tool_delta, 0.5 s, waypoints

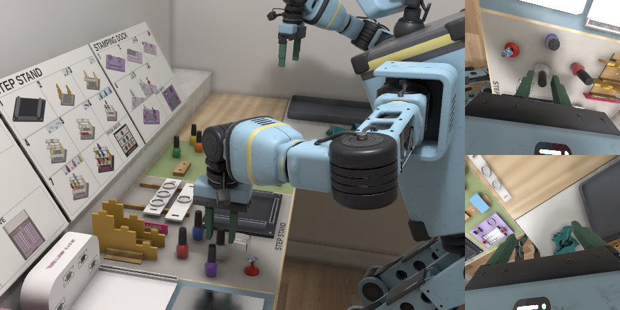R 206 358 1663, 1 100 0, 47 0 88, 110. L 4 564 895, 0 100 0, -97 -1 22, 36. Base. Camera 622, 2 39 92, 100 -5 0

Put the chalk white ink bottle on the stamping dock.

R500500500 L500500504500500500486 B500500500
